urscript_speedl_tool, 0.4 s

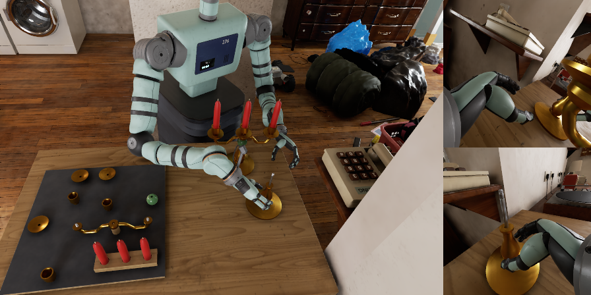R 191 733 527, 70 66 26, 35 0 -94, 52, tips 12 7 104, 17 72 106, 3 71 105. L 269 724 669, -40 30 -87, -91 0 41, 52, tips 13 -7 105, 18 -72 105, 4 -72 105. Base. Camera 790, 5 71 71, 100 -7 0

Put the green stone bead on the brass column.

speedl(in_tool([-0.088, -0.062, -0.175, -0.20, -0.02, 0.21]), a=5) # right
rq_move(89) # right
set_thumb([0.000, 0.000, 0.000]) # right
set_index([0.000, 0.000, 0.000]) # right
set_middle([0.000, 0.000, 0.000]) # right
speedl(in_tool([0.000, 0.000, 0.000, 0.00, 0.00, 0.00]), a=5) # left
rq_move(91) # left
set_thumb([0.000, 0.000, 0.000]) # left
set_index([0.000, 0.000, 0.000]) # left
set_middle([0.000, 0.000, 0.000]) # left
set_base([0.000, 0.000, 0.000])
